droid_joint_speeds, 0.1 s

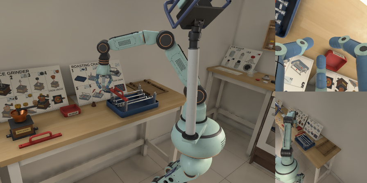R joints -32 23 77 -4 73 -37, 462 283 1119, 1 1 -100, 34 94 1, 31, tips 0 -23 146, 20 12 146, -20 12 147. Torso joints 281. Base. Camera -323 1171 1604, 48 -79 -39, -84 -54 6

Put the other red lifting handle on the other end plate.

[0.00, 0.02, -0.03, 0.00, 0.01, 0.00, 0.79, 0.000, 0.000, 0.000, 0.000, 0.000, 0.000, 0.000, 0.000, 0.000, 0.000, 0.035, 0.166, 0.00]
